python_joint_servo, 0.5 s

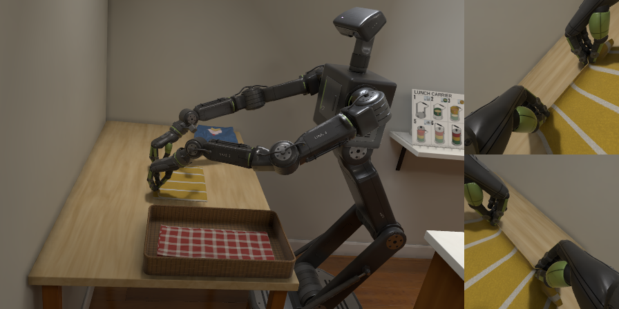R joints 65 12 -75 36 76 -34 1, 696 -97 32, 2 16 -99, 94 33 8, 0, tips 15 42 124, 20 54 126, 4 51 125, -13 51 122, -28 53 110. L joints 54 9 -49 46 35 -43 10, 692 83 32, 12 -4 -99, -94 32 -12, 0, tips 15 -49 122, 24 -50 125, 3 -50 125, -13 -50 122, -29 -53 110. Torso joints 445. Base. Camera 668 1410 722, -15 -91 -38, -98 11 13
right.servo_j([1.136, 0.218, -1.303, 0.621, 1.329, -0.590, 0.011])
right.gripper.move(0.000)
right.move_thumb(0.015, 0.042, 0.124)
right.move_index(0.020, 0.054, 0.126)
right.move_middle(0.004, 0.051, 0.125)
right.move_ring(-0.013, 0.051, 0.122)
right.move_little(-0.028, 0.053, 0.110)
left.servo_j([0.945, 0.149, -0.848, 0.803, 0.603, -0.743, 0.179])
left.gripper.move(0.000)
left.move_thumb(0.015, -0.049, 0.122)
left.move_index(0.024, -0.050, 0.125)
left.move_middle(0.003, -0.050, 0.125)
left.move_ring(-0.013, -0.050, 0.122)
left.move_little(-0.029, -0.053, 0.110)
torso.move(0.445)
base.move(0.000, 0.000, 0.000)

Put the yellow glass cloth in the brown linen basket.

right.servo_j([1.093, 0.282, -1.368, 0.762, 0.995, -0.415, 0.389])
right.gripper.move(0.027)
right.move_thumb(0.015, 0.025, 0.124)
right.move_index(0.021, 0.068, 0.125)
right.move_middle(0.004, 0.068, 0.125)
right.move_ring(-0.012, 0.068, 0.122)
right.move_little(-0.028, 0.070, 0.109)
left.servo_j([0.887, 0.176, -0.864, 0.862, 0.454, -0.611, 0.345])
left.gripper.move(0.027)
left.move_thumb(0.015, -0.026, 0.124)
left.move_index(0.021, -0.067, 0.125)
left.move_middle(0.004, -0.068, 0.125)
left.move_ring(-0.012, -0.068, 0.122)
left.move_little(-0.028, -0.070, 0.110)
